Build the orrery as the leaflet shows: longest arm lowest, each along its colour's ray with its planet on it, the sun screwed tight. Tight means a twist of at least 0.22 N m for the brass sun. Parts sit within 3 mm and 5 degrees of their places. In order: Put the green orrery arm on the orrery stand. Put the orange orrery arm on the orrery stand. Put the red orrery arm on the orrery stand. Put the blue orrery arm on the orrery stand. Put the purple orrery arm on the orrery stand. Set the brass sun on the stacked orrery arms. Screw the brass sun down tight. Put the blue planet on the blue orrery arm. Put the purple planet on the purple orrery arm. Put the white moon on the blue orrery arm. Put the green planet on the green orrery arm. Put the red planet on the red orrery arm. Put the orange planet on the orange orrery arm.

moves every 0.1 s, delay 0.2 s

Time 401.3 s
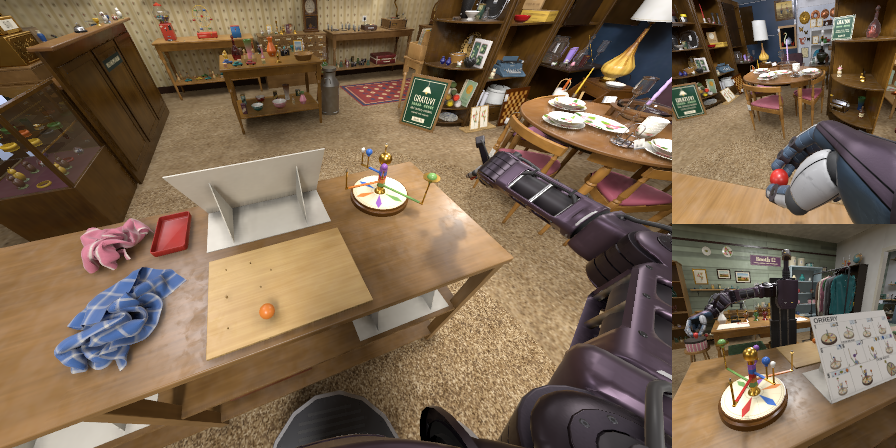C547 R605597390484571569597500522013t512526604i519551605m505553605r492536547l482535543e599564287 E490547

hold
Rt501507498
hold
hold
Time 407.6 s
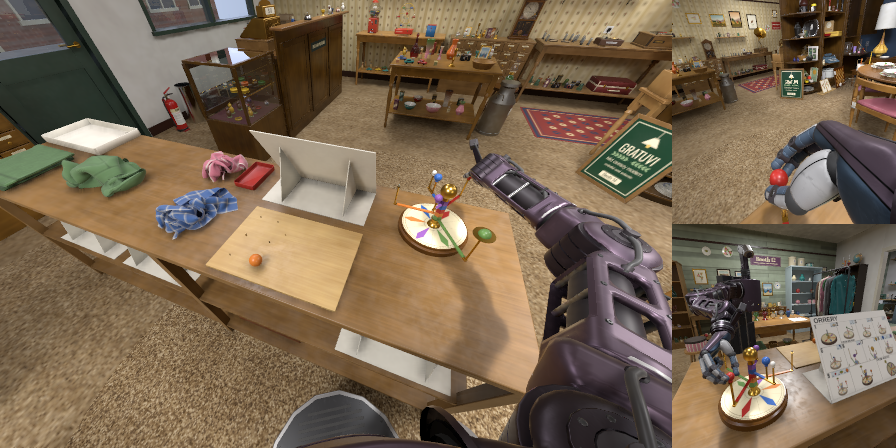C547 R606604397486571569598500520018t513524604i520553605m505555606r492536547l482535543e592568294 E490547

Ri500505500r500500504
Ri500501500r500500503l500499502
Rr500500502l501500501
R499499498r500500502l501500501
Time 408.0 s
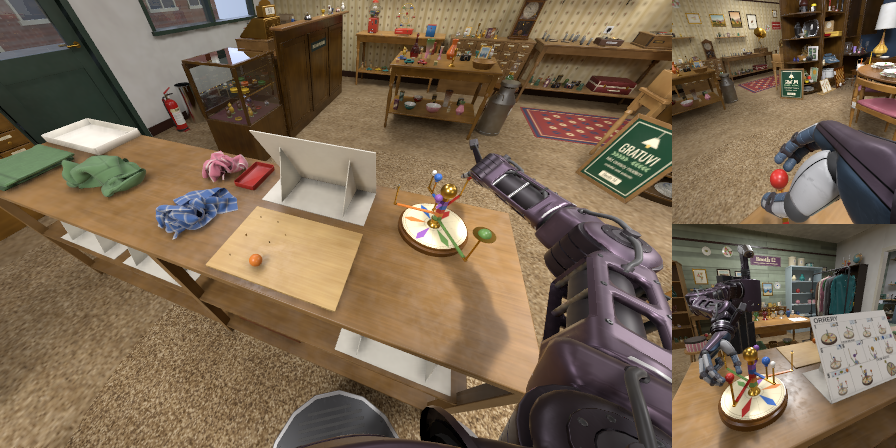C547 R606604397486571569598500520032t512517604i520562605m505562606r492534551l482533547e592568294 E490547

R500494495r500500502
R501490490l500500501
R502488484r500500502l500500501
R503489480l500500501
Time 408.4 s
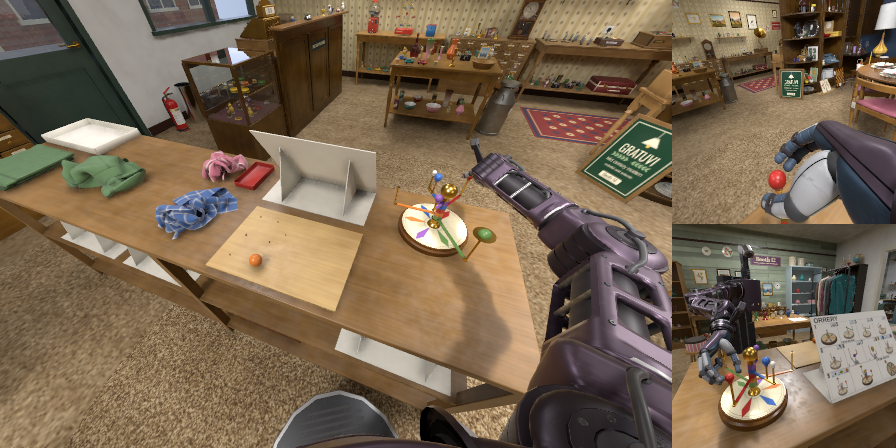C547 R606602396486571569598500520032t512517604i520562605m505562606r492534553l482533549e594567293 E490547

R503491482l500500501
R501493487r500500501
R500496493
hold
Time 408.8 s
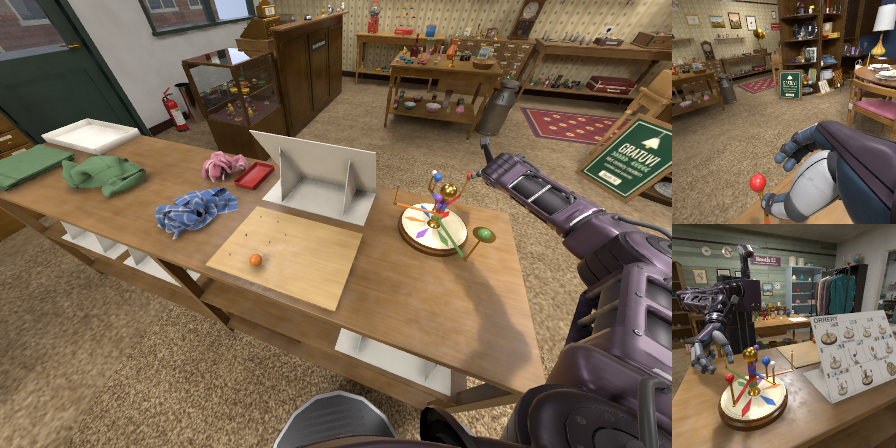C547 R608598389486571569598499520032t512517604i520562605m505562606r492534555l482533550e599565287 E490547

hold
R494490498500499500500t500494500i500505500m500505500
R485480495500497500500t500491500i500509500m500509500
R470474491500493500500
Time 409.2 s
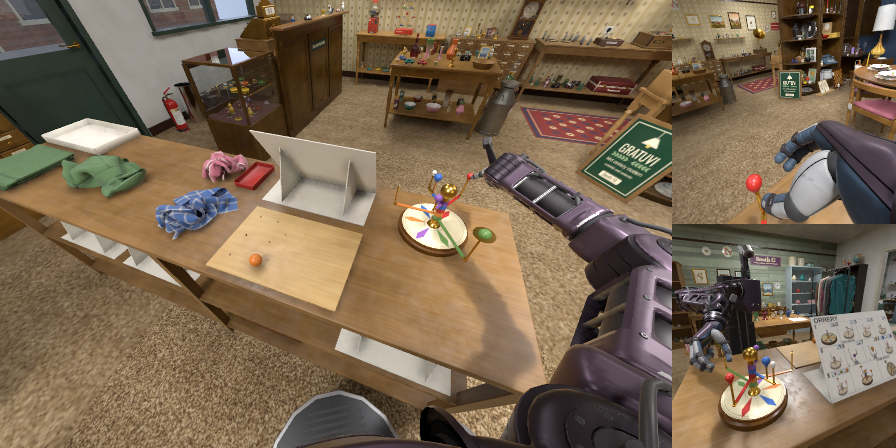C547 R607597388486571569598500521034t512516605i520563605m505563606r492534555l482533550e600565286 E490547

R455475487500489500500
R444483484500486500500e506491493
R437492482500484500500
R435498481500483501500
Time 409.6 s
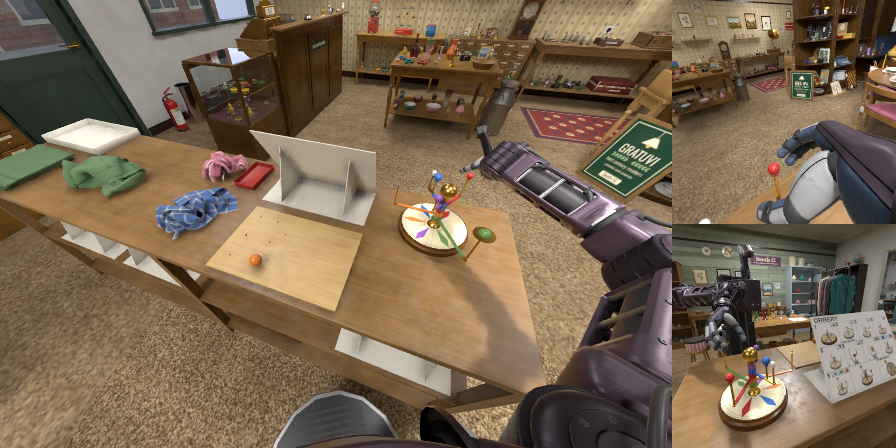C547 R587588383475571566593499536050t512508604i520570605m505571606r492534555l482533550e602561283 E490547

R434501481500483501500
R434501482500483500500
R433500482500483500500
R434500482500483500500e491504512
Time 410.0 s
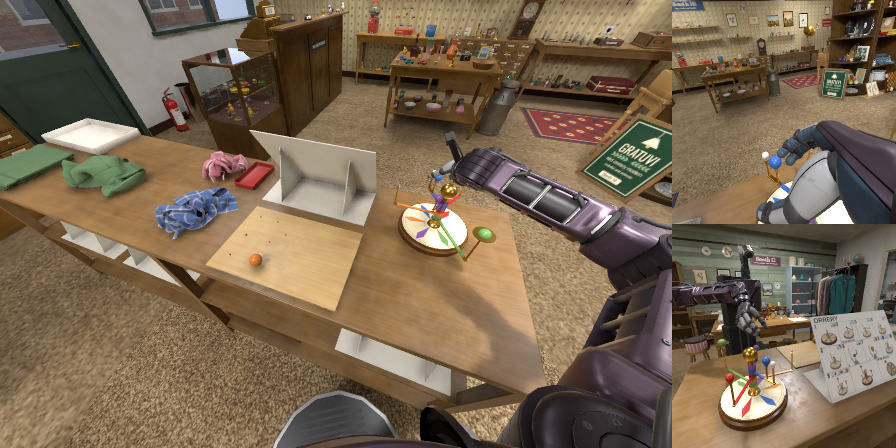C547 R563588376462570560584499555050t512508604i520570605m505571606r492534555l482533550e602562284 E490547

R435500482499483500500e488504515
R437499483499484501500e486504517
R441500484500485501500e484504518
R452500487500488500500
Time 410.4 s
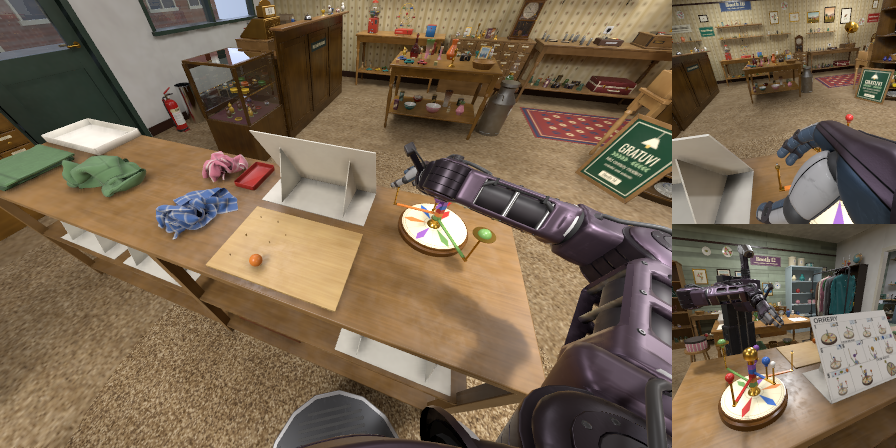C547 R537588369449571549569500572050t512508604i520570605m505571606r492534555l482533550e597564290 E490547

R463499490500490500500
R465500489500491500500
R459503488500490500500
R449508486500487500500
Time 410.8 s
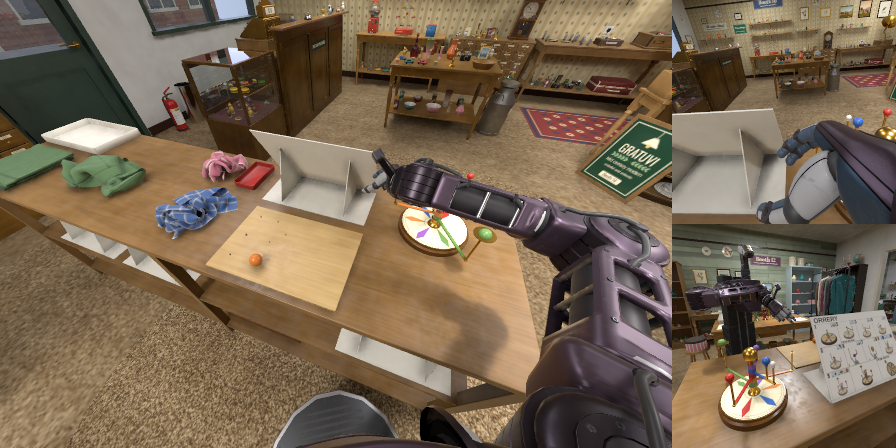C547 R519587364442571540557500582050t512508604i520570605m505571606r492534555l482533550e591566297 E490547

R443512485500485500500e472509519
R444516485500486500500e472511517
R449520486500487500500e473514514
R454525487500488501500e473516511
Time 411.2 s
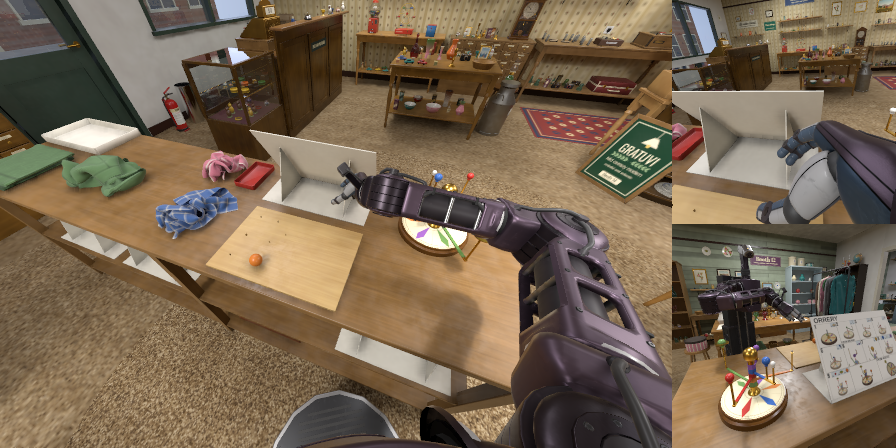C547 R494594357435571527538500592050t512508604i520570605m505571606r492534555l482533550e580571304 E490547

R455528487500489501500
R457530488500490500500
R458534488500490500500
R460535489500490500500
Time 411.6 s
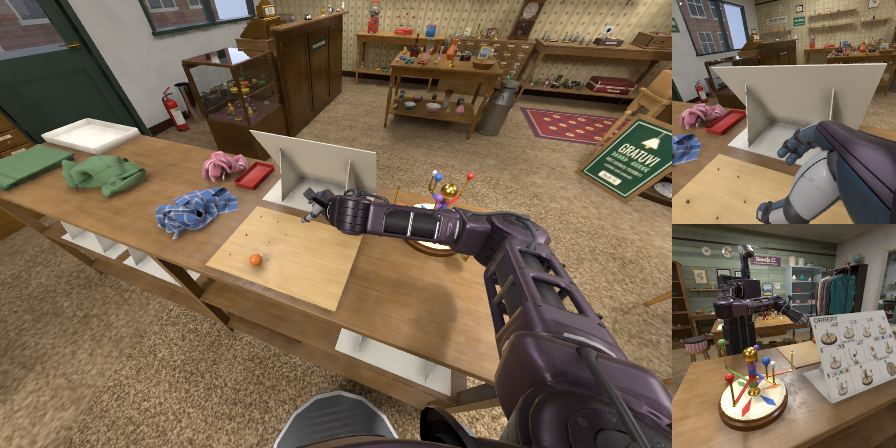C547 R478604353432571518525500597050t512508604i520570605m505571606r492534555l482533550e568578308 E490547

R462536489500490500500e473519501
R462536489501491500500e472518500
R461537489501491500500e470519499
R463534490500491500500
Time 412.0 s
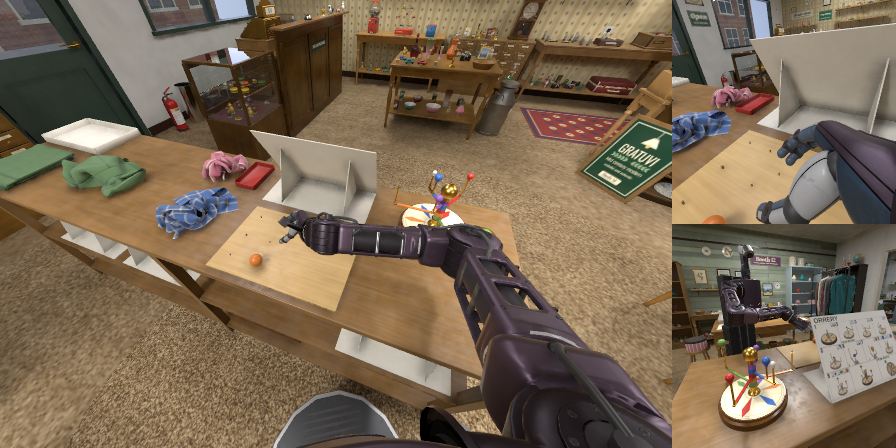C547 R462619348430571508511500599050t512508604i520570605m505571606r492534555l482533550e556587309 E490547

R467531491500492500500
R476522493500494500500
R484515495500496500500
R493507498
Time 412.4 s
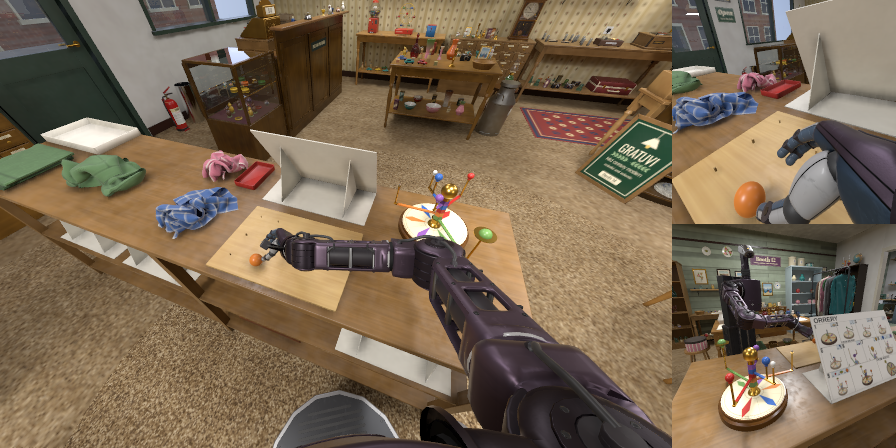C547 R449632344429571500499500600050t512508604i520570605m505571606r492534555l482533550e546593307 E490547

hold
hold
R499499499
R498500499
R493503497
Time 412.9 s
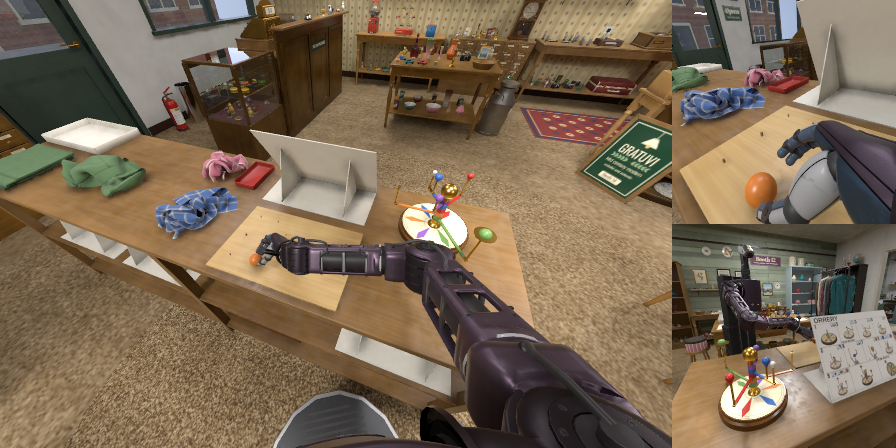C547 R447634344429571498498500600050t512508604i520570605m505571606r492534555l482533550e544594307 E490547

R488506495
R487507495
R490508496e490503498
R494509498
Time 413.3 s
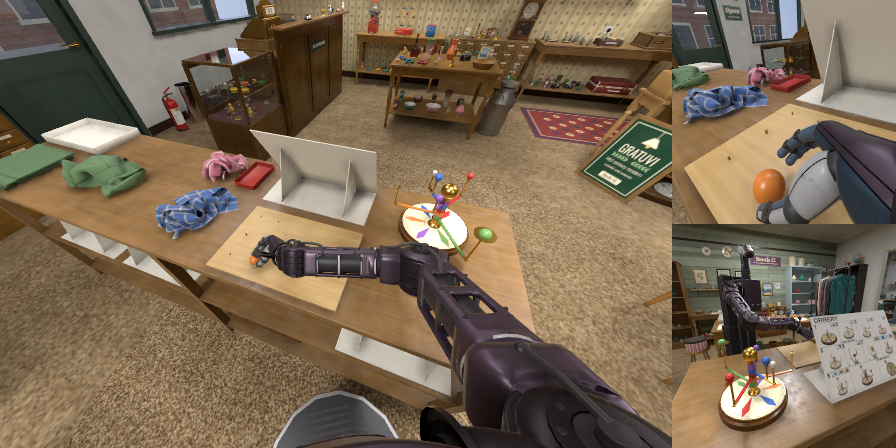C547 R443636343429571498498500600050t512508604i520570605m505571606r492534555l482533550e540596306 E490547

R496508498
R498505499
hold
hold
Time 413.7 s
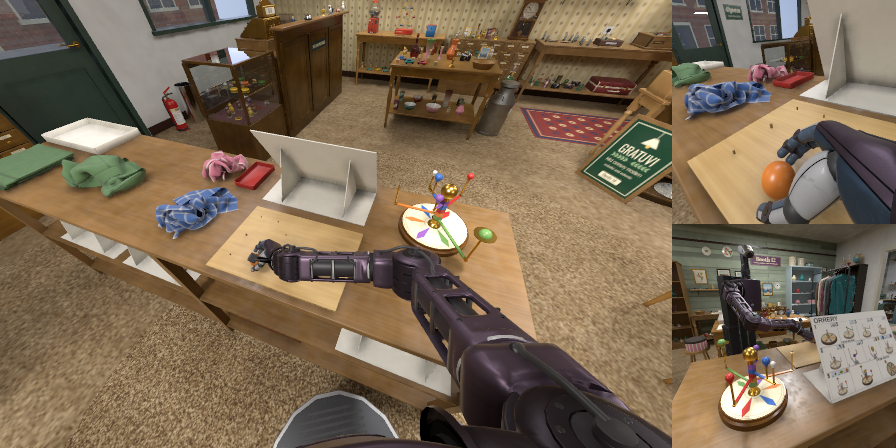C547 R441639342429571498498500600050t512508604i520570605m505571606r492534555l482533550e538597305 E490547

Rt500506500i500495500m500495500
hold
Rt500506500i500495500m500494500
Rt500504500i500495500m500494500
Rt500504500i500495500m500494500
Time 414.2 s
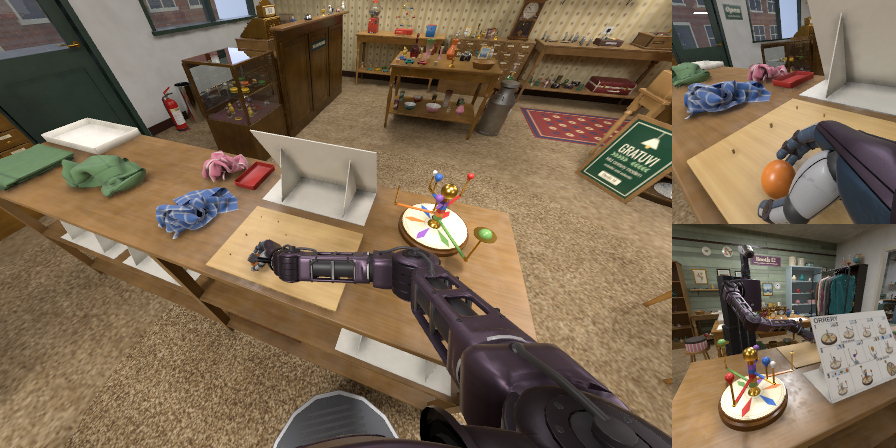C547 R441639342429571498498500600040t512513605i520566605m505566606r492534555l482533550e538597305 E490547

Rt500504500i500494500m500494500
Rt500504500i500494500m500499499
Rt500500499i500499500m500498499
Rt501505499i499498499m500496498
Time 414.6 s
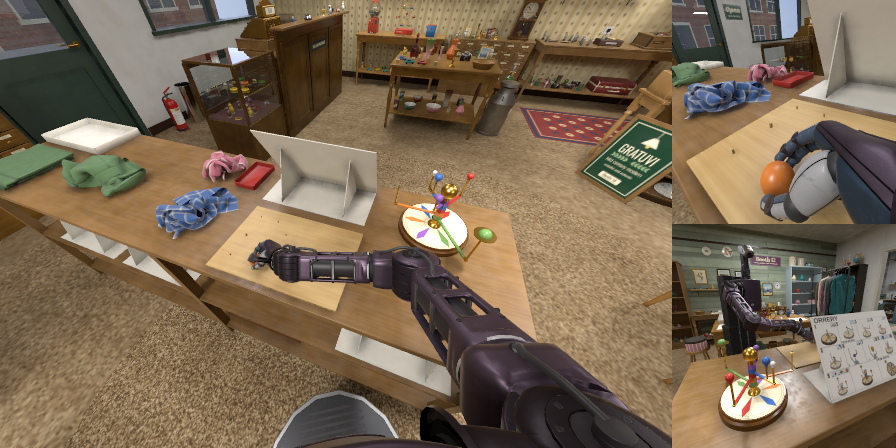C547 R441639342429571499498500600033t512516605i520561606m505561606r492534555l482533550e538597305 E490547

Rt501510498i499496498m500494498r500500498l501500498
Rt501509499i499496499
Rm500495499r500500498
Rr500500498l501500498
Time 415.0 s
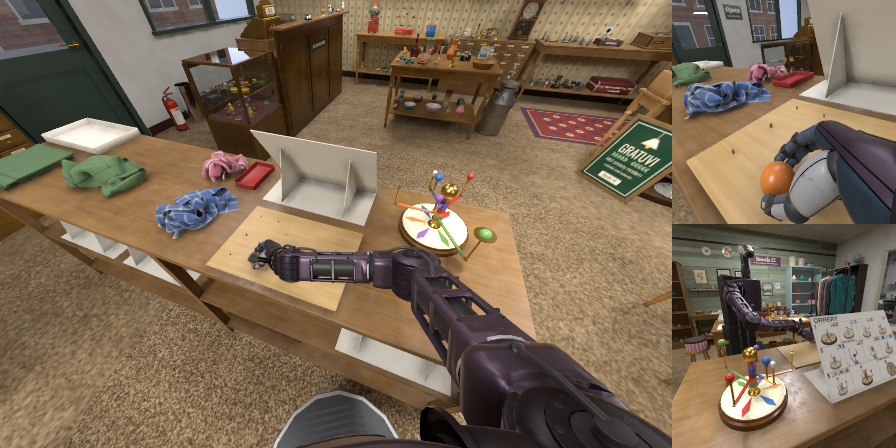C547 R441639342429571499498500600031t513517604i520560605m505561605r492534554l482533549e538597305 E490547

Rr500500498
Rt500508499r500500498l500500498
R499499499
R499494499r500500498l500500498
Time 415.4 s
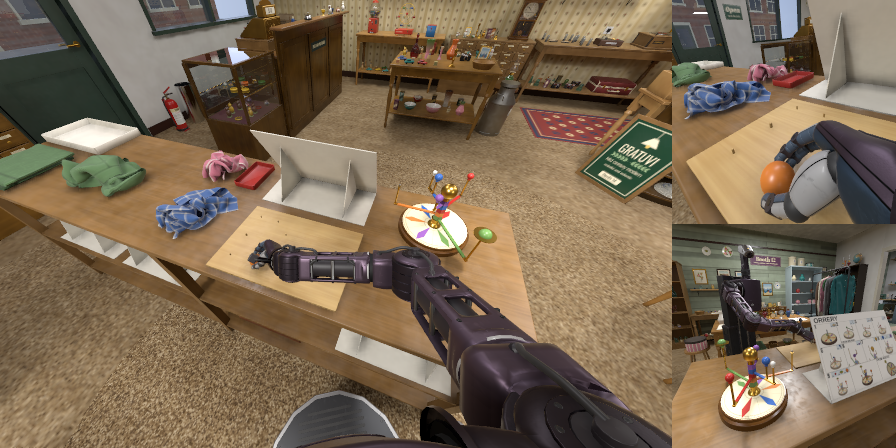C547 R441639342429571498498500600031t513517604i520560605m505561605r492534552l483533546e538597305 E490547

R500489499
R505485500500501500500
R511485503500503500500r500501498l500501499
R524485508500506500500e520493503
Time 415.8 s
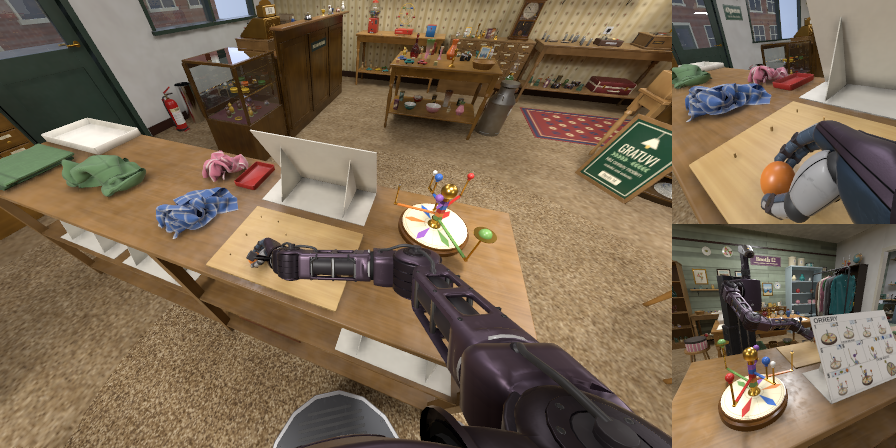C547 R442635342429571499498500600031t512517605i520560605m505561605r492534550l482533545e539596306 E490547

R537484513501510500500e530492502
R548483517501513500500e536492500
R551483518500514500500t501510498i500496499r499501499l500501499e537492498
R553482519500514500500t501511498i500495499m500494499e537490496
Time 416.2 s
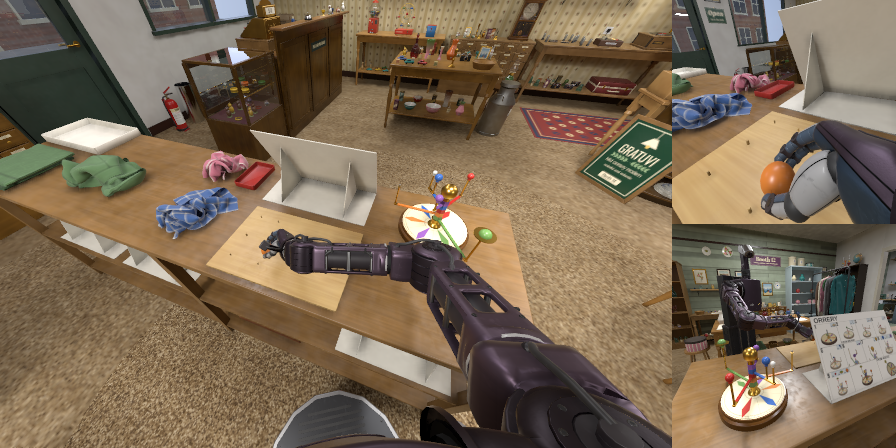C547 R459628349430571510514499599031t512517605i520560605m505561605r492535548l482534544e550593307 E490547

R553481519500514500500t501512497e536488495
R553481519500515500500m500493498e534487494
R552482518500515500500i499495499e532487493
R552482519500515500500t501511498e530486493
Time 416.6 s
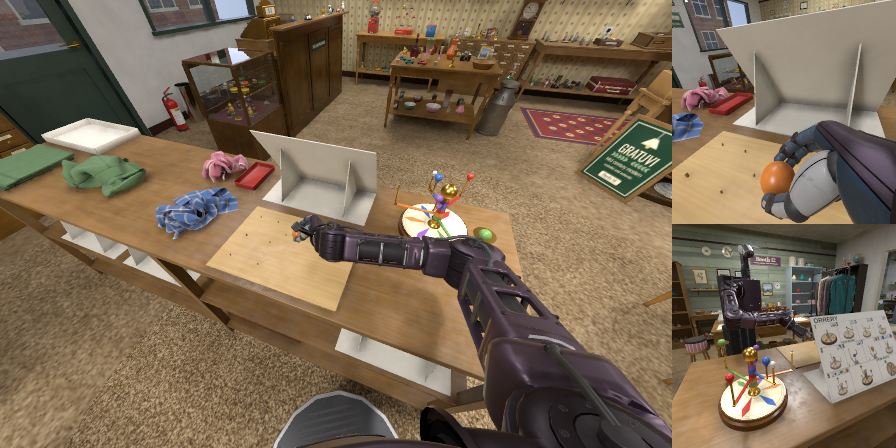C547 R482621358433570525535500594030t512517604i520560605m506561606r491536547l482535543e565588305 E490547

R552482518500514500500e529486492
R552481519500514500500e527485491
R552481519500515499500e526485490
R551481519500514499500e522485491
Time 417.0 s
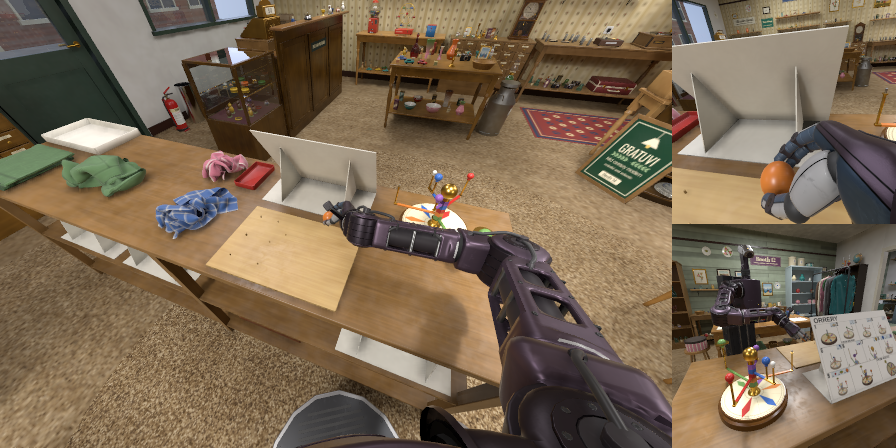C547 R501614365439570536551500586031t513517604i520560605m506560605r491536547l482535543e578582301 E490547

R553481519500515500500e522485490
R552481518500515500500e520485490
R552481519500515500500e517485491
R551481519500514500500
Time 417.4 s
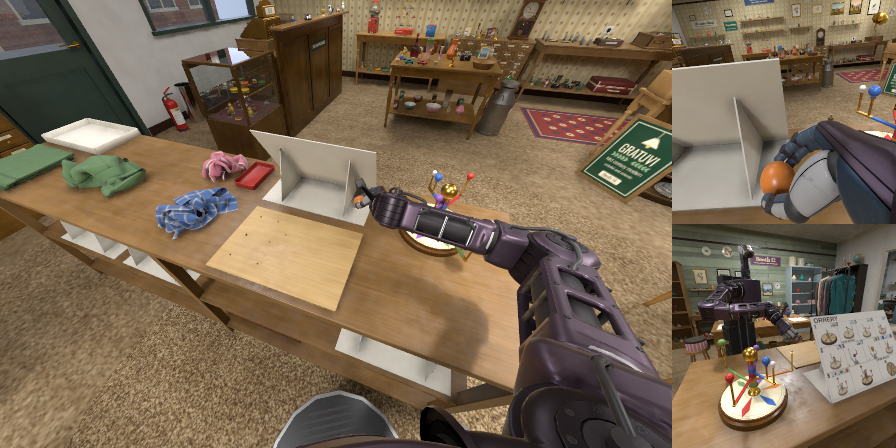C547 R524606374448570548568500574031t513517604i520560605m506560605r491536547l482535543e586576297 E490547

R550482519500514499500
R546483517500513499500
R540486515501512500500
R527495509500508500500
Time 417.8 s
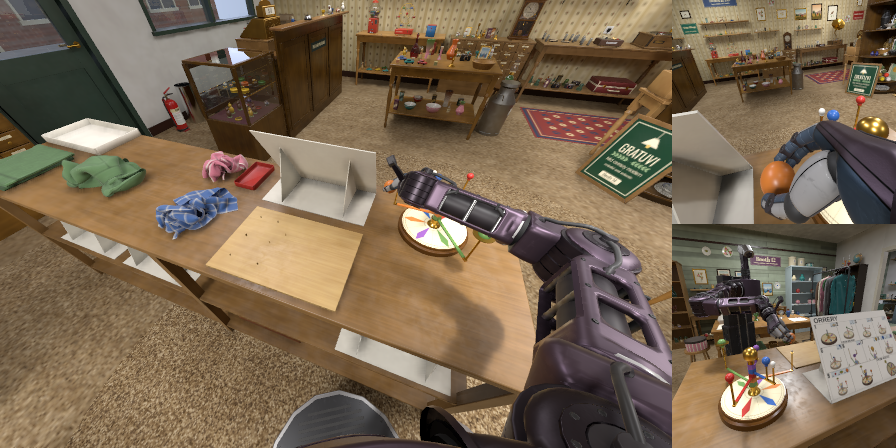C547 R545599382458571557581500559031t513517604i520560605m506560605r491536547l482535543e591571295 E490547

R515502505500504499500
R505503501500502499500
hold
R499500499
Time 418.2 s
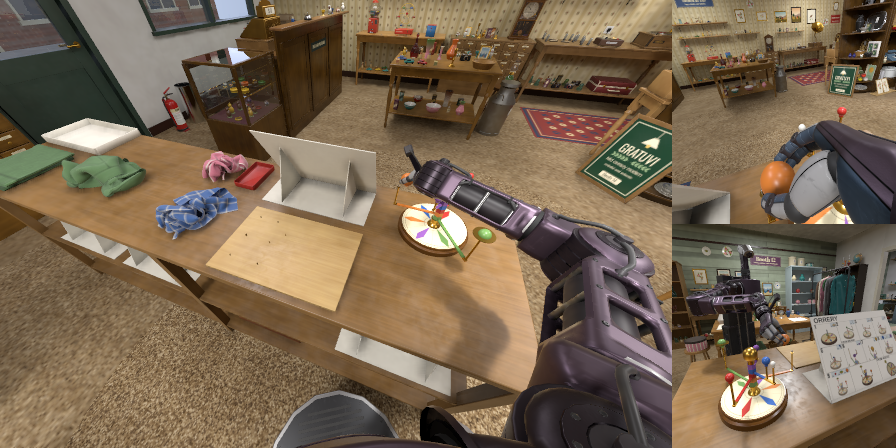C547 R553599385463571560585500552031t513517604i520560605m506560605r491536547l482535543e592571294 E490547

R499500499
R498500500
R494499507
R490500515e488501511
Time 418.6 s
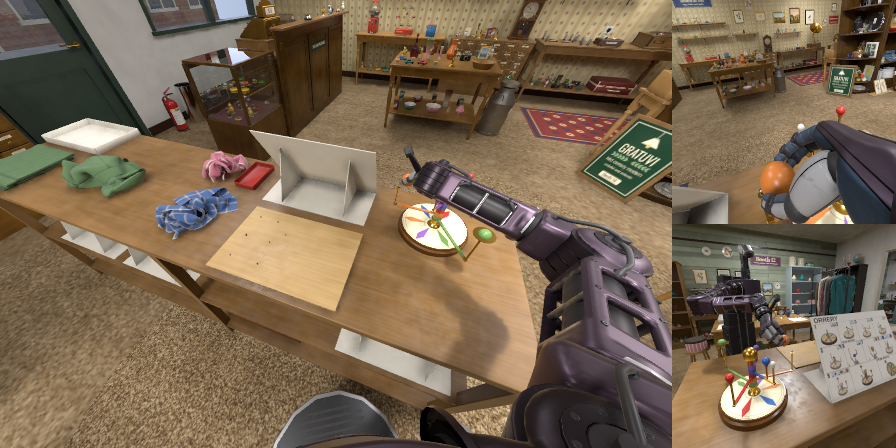C547 R553599385463571560585500552031t513517604i520560605m506560605r491536547l482535543e592571294 E490547

R489503515e488500511
R492505510501500500500
R497504504
hold
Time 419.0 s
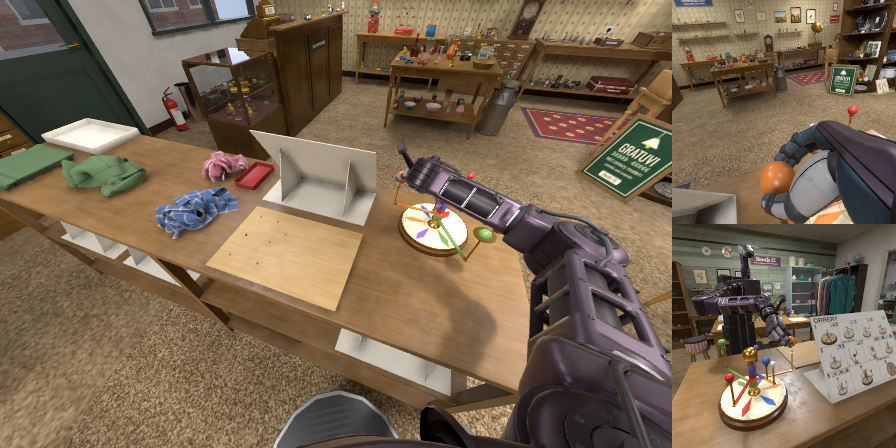C547 R550600391463571561585500552031t513517604i520560605m506560605r491536547l482535543e587571298 E490547

R500501499
R499502499
R499503499
R499502499
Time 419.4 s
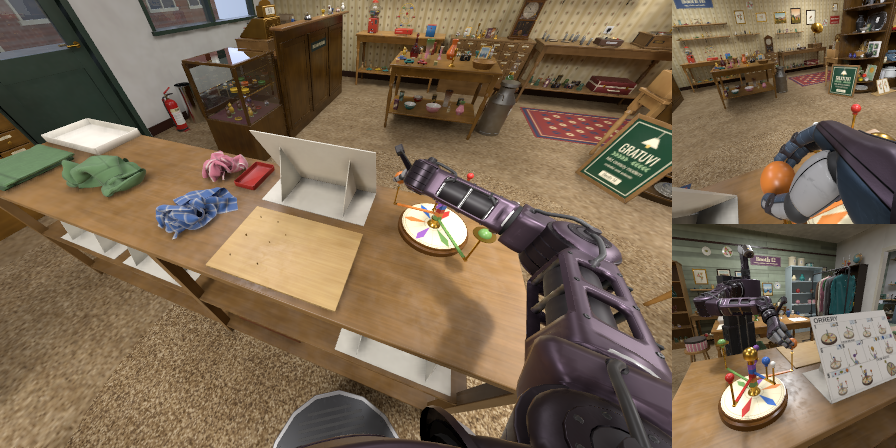C547 R550601392463570561585500552031t513517604i520560605m506560605r491536547l482535543e587572299 E490547

R499501499
hold
hold
hold
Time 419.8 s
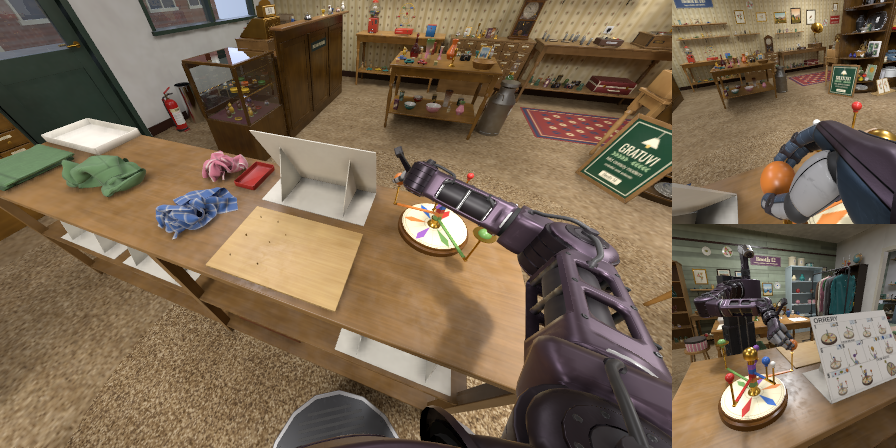C547 R550602392463570561585500552031t513517604i520560605m506560605r491536547l482535543e586572298 E490547

hold
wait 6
R499501499
R499503498
R499503497
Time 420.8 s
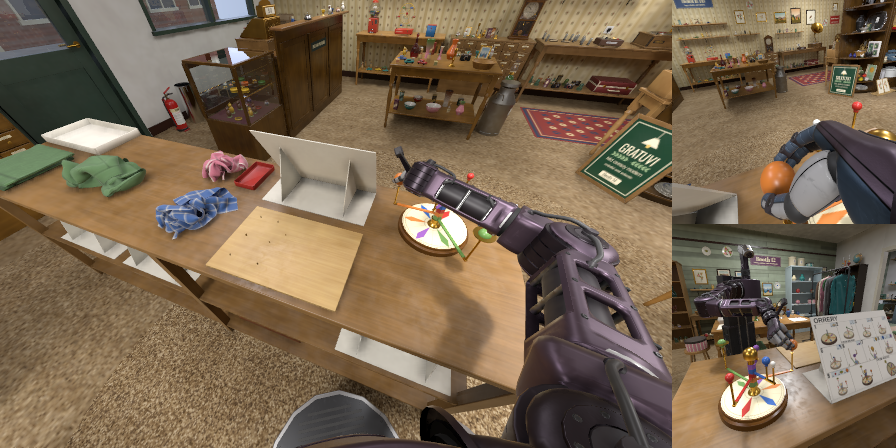C547 R550602392463570561585500552031t513517604i520560605m506560605r491536547l482535543e586573298 E490547

R498500496
R498499495
R498499495
hold
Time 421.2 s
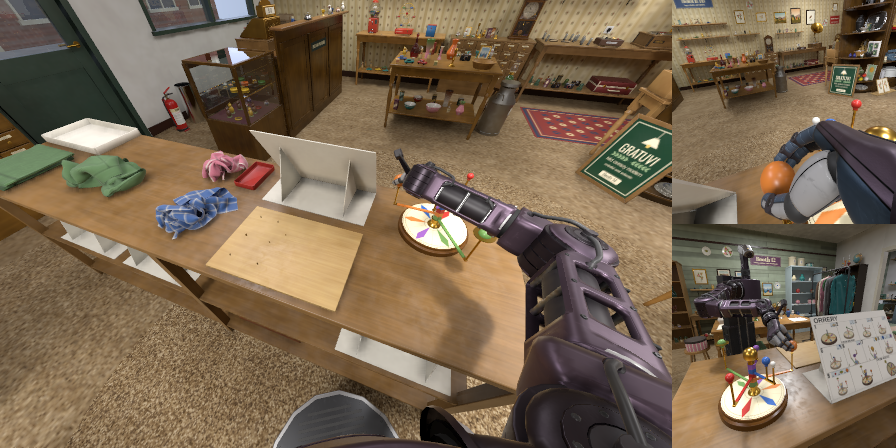C547 R550603391463570561585500552030t513517604i520560605m506561605r491536547l482535543e587573298 E490547

hold
R498499498
hold
R499499500
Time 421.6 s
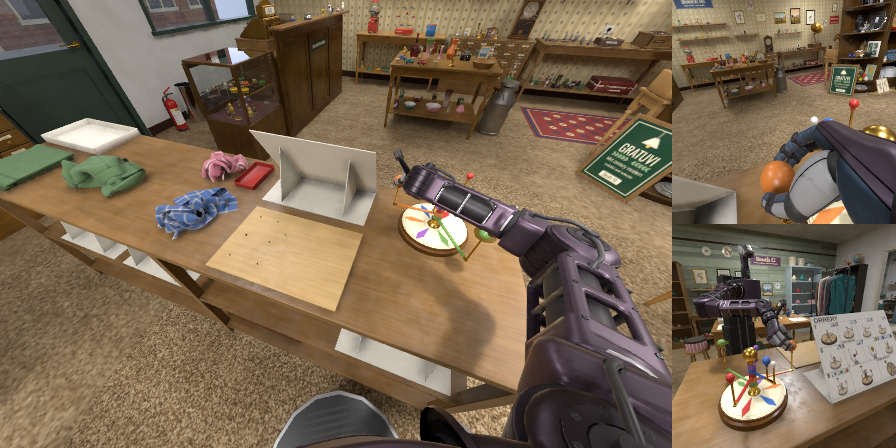C547 R549603390463570561585500552030t513518604i520560605m506561606r491536547l482535543e587573298 E490547

R499499501
R499499501
Rt500507499i500496500m499495499
Rt500502500i500499500m500498500
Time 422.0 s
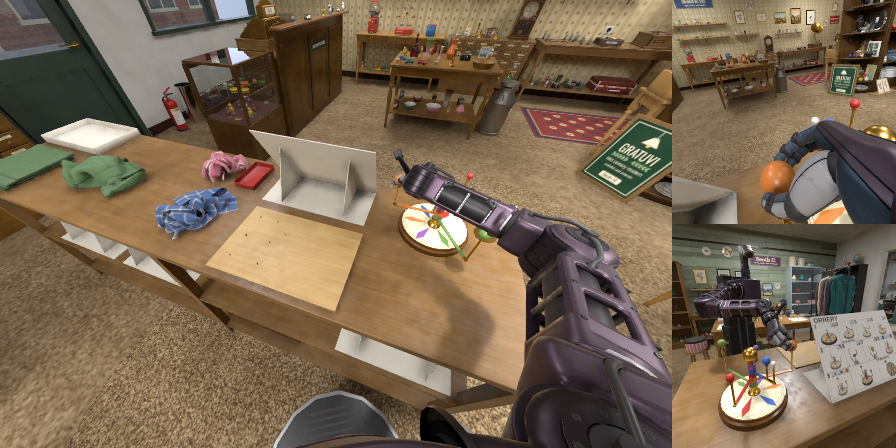C547 R550603391463570561585500552030t513518604i520560605m506561606r491536547l482535543e587573298 E490547

Rt500499500i500501500m500501500
Rt500497500i500504500m501503500
Rt500495500i500505500m500505500
Rt500491500i500509500m500510499r500500501l500500501
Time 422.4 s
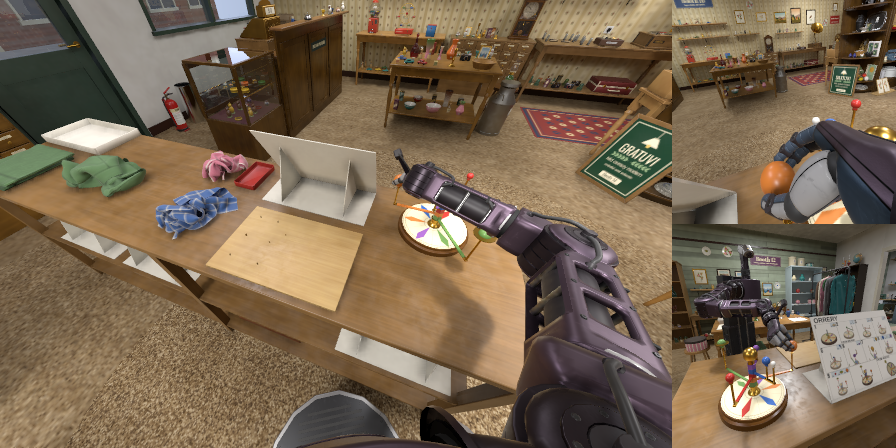C547 R550603391463570561585500552034t512516604i521562605m505563606r491536547l482535543e587573298 E490547

Rt500493500m500507499r500498505l500498505
Rt500496500l500499504
Ri499501500r500499503l500499502
Rr500500502l501500501
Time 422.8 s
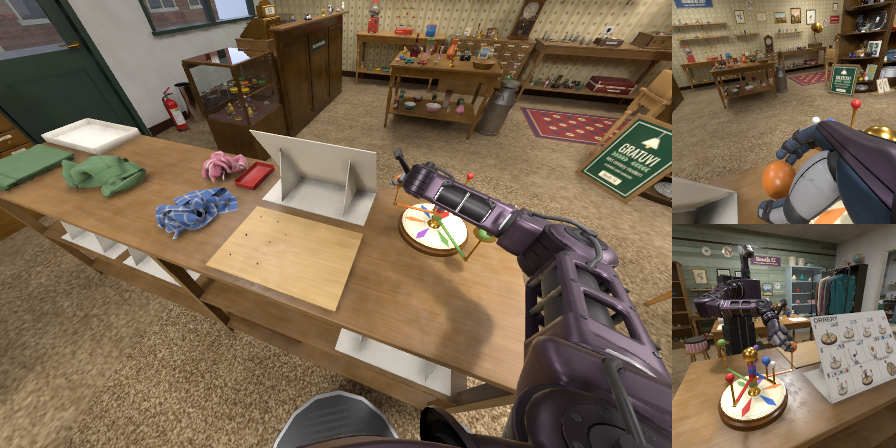C547 R550603391463570561585500552050t512508604i521570605m506571605r491534550l482533546e587573298 E490547

R500498498l501500501
R501494495r500500502
R504490492l500500501
R507488487r500500502l500500501
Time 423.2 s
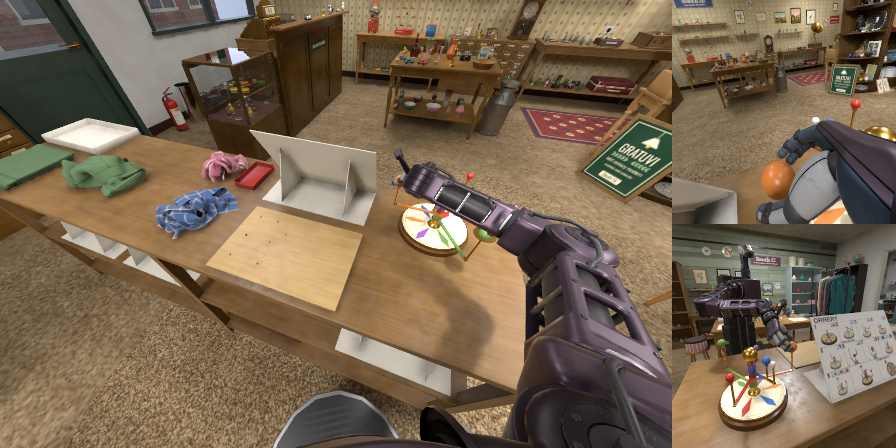C547 R550603390463570561585500552050t512508604i520570605m506571605r491534553l482533548e587573298 E490547

R509489483l500500501
R508492484l500500501
R505495488
R502497494
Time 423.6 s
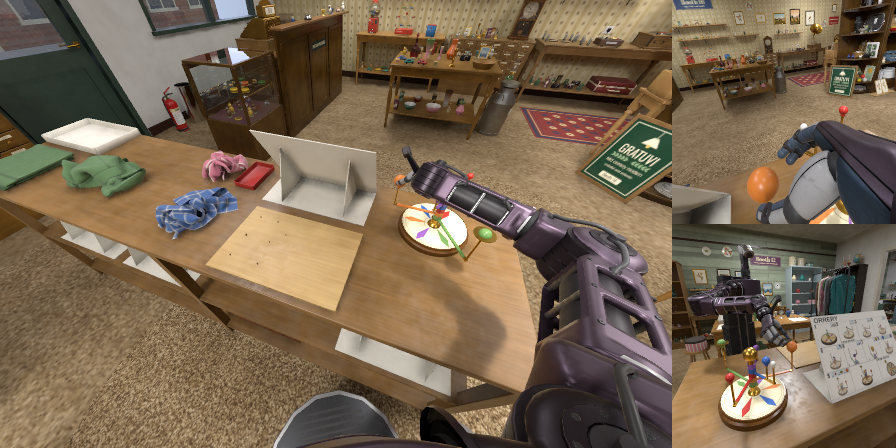C547 R553599385463570561585500552050t512508604i520570605m506571605r491534555l482533549e592571294 E490547

Rl501500501
hold
hold
R494502507
R490506515
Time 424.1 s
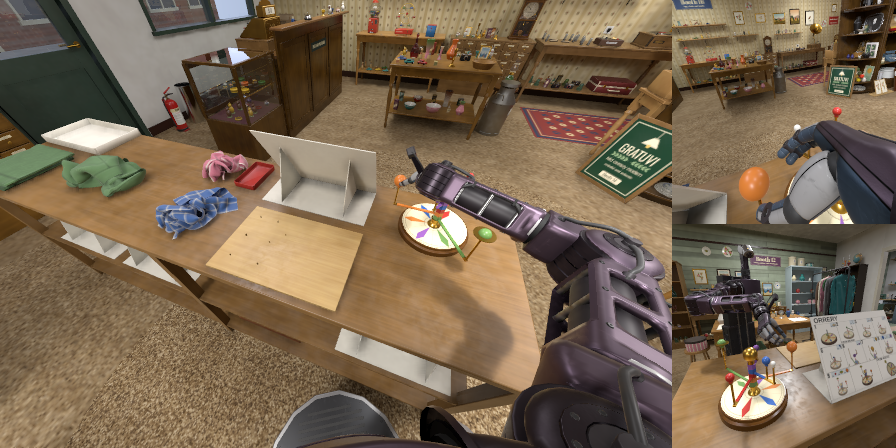C547 R554598384463570561585500552050t512508604i520570605m506571605r491534555l482533550e593570293 E490547

R488509517
R491509513499500500500
R494509508
R497509504e496501503
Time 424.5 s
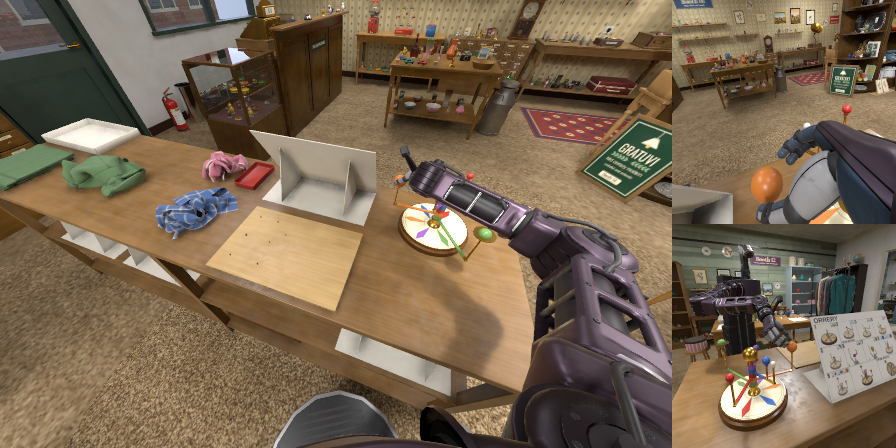C547 R551601390463571560585500552050t512508604i520570605m506571605r491534555l482533550e588573297 E490547

hold
R499501499
hold
Rt500505500i500495500m500495500
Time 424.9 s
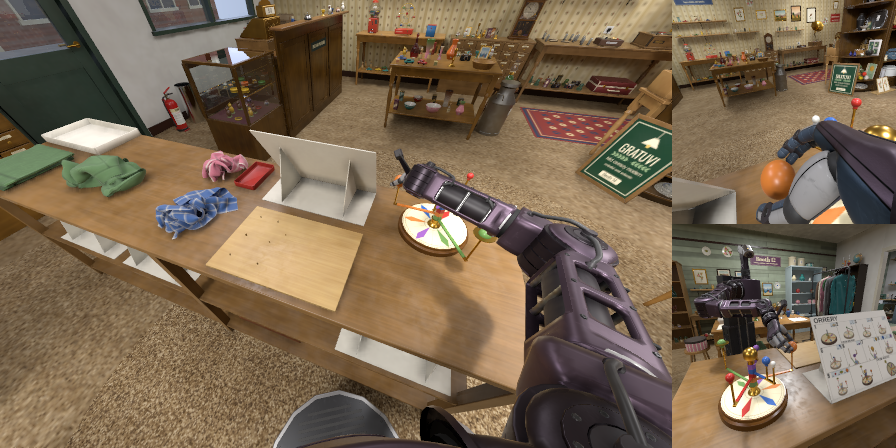C547 R550604391463571560585500552050t512508604i520570605m506571605r491534555l482533550e587573298 E490547

hold
Rt500505500i500495500m500495500
Rt500504500i500495500m500495500
Rt500504500i500495500m500495500
Rt500504500i500495500m500495500
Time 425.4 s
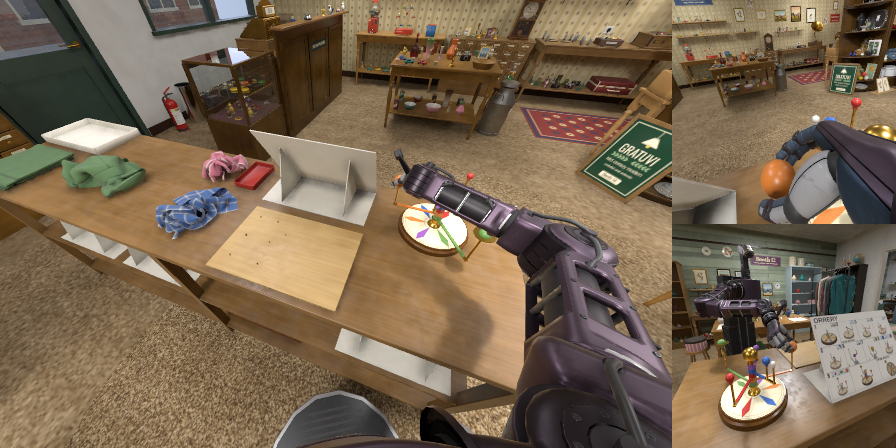C547 R550604391463571560585500552040t512513604i520565605m506566605r491534555l482533550e587573298 E490547

Rt500504500i500495500m500495500
Rt500499500i500499500m500495500
Rt500502500i500498500m500499500
Rt501508499i500497499m499498499r500500499l500500499
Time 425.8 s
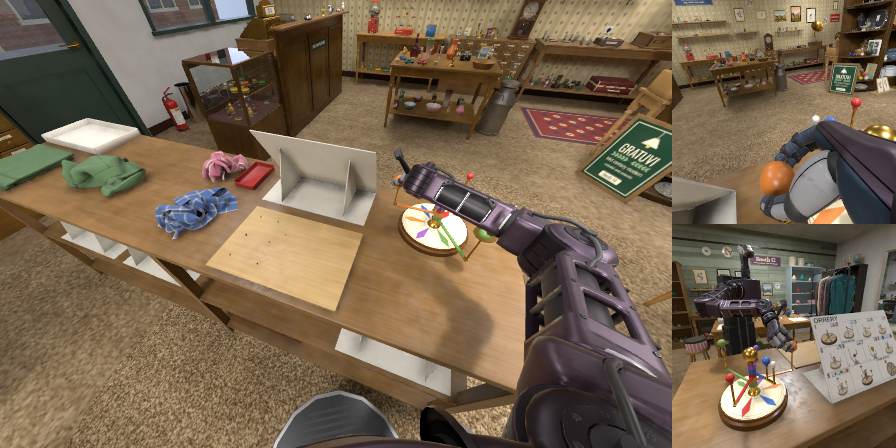C547 R550604391463571560585500552033t512515605i520560606m506560605r491534555l482533550e587573298 E490547

Rt501513498i500494499m499497499r500500497l500500498
Rt501513497m500495498
R499499498t501513497i499492498m500493498l501500498
R498499497r500500498l501500498
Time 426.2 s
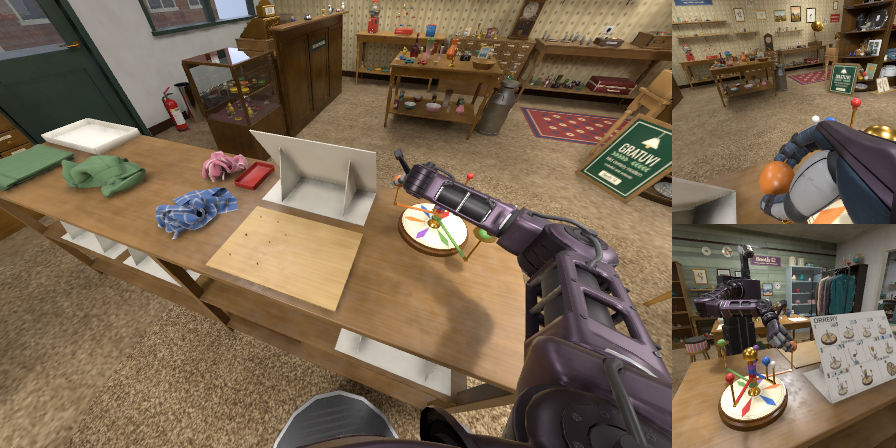C547 R550604391463571560585500552031t513517604i520560606m505561605r491534553l482533548e587573298 E490547

R498499496t501512498r500500498
R498499496r500500498l500500498
R498499496
Rr500500498l500500498
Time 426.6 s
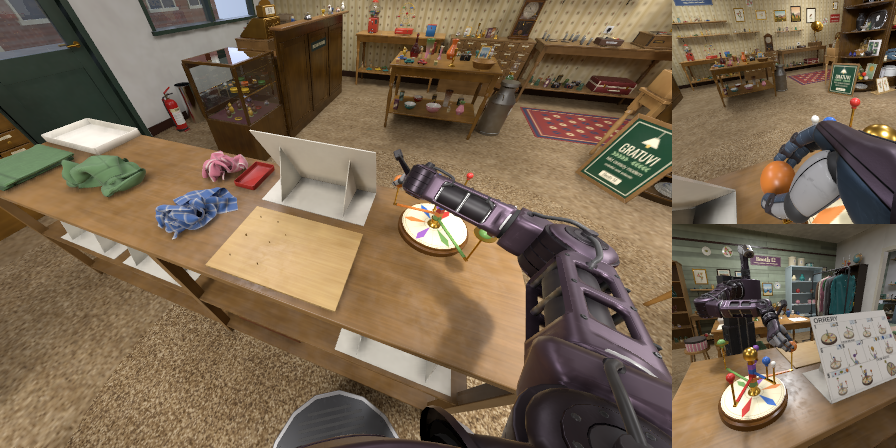C547 R549604390463571560585500552030t512517604i520560605m505561605r492534551l483533547e587573298 E490547

hold
hold
R499499498r500501498l500501499
R499499500
R500499501
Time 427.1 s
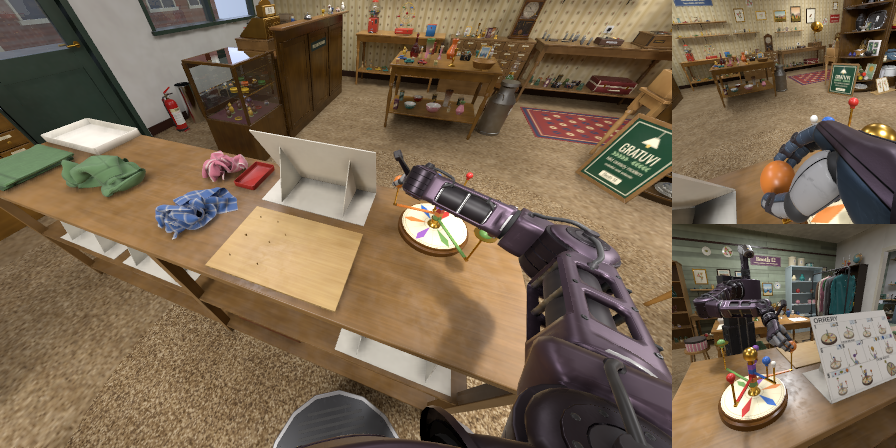C547 R549604390463571560585500552030t513517604i520560605m505561605r492534549l482534544e587573298 E490547

hold
hold
Rr500501499l500501499
R499499499
Rt500506499i499496499m500497499
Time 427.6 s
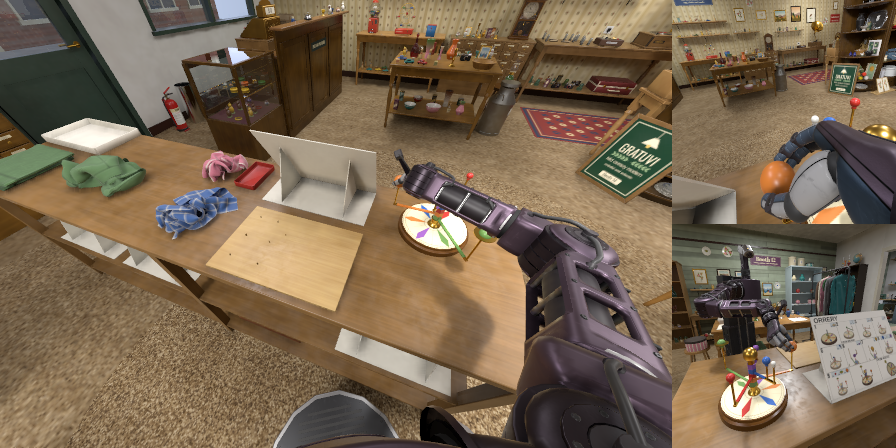C547 R550604391463571560585500552030t513517604i520560605m505560605r492535547l482535543e587573298 E490547

Rt500501500i500500501m500500501r500499501l500499501
Rt500498500i500502500m500502500l500499501
Rt500496500i500504500m500504500
Rt500491500i500510499m500510499r500500502l500500501
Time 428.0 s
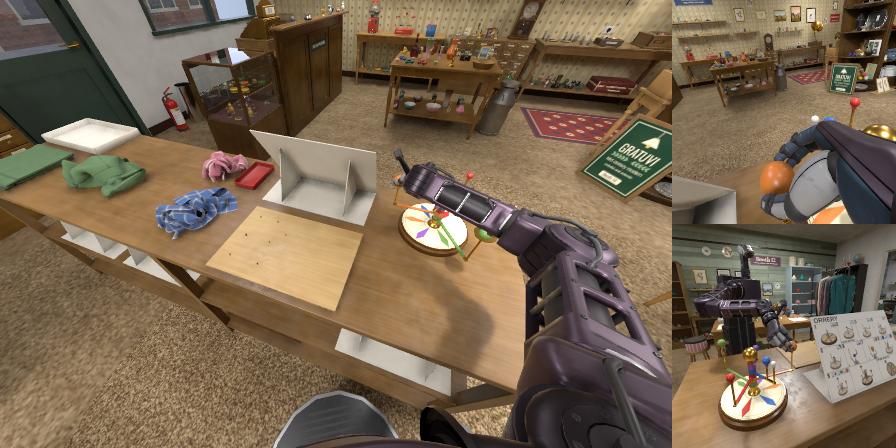C547 R550604391463571560585500552033t513516605i520561606m505562606r492534548l481534544e587573298 E490547

Rr500500503l501498502
Rt500495500m500505500l501499505
Rr500501504
Rr500500503l500500503
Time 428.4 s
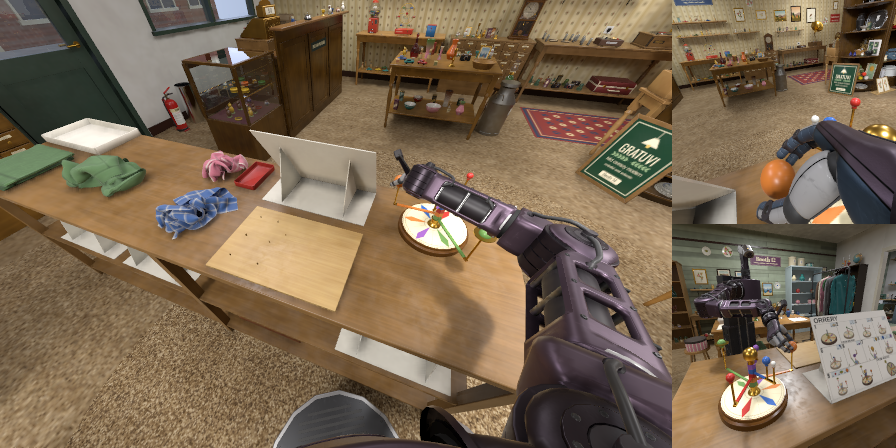C547 R550604391463571560585500552051t512508605i520571605m505571605r492534551l482533547e587573298 E490547

Rr500500503
R500497497l500500501
R502492494
R505488489r500500501
